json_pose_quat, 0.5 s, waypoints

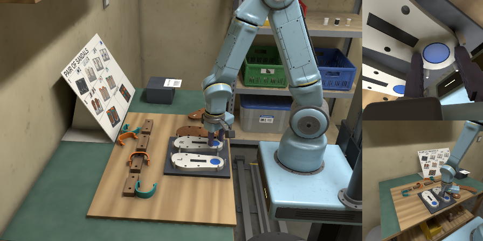R 361 13 51, 2 1 -100, -72 -70 -2, 37. Camera 412 987 718, 5 -86 -52, -100 -6 2
{"arm": {"position": [0.361, 0.013, 0.051], "rotation": [0.007, -0.921, 0.390, -0.006], "gripper": 0.037}}

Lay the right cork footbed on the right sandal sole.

{"arm": {"position": [0.361, 0.002, 0.079], "rotation": [0.003, -0.942, 0.335, -0.007], "gripper": 0.067}}
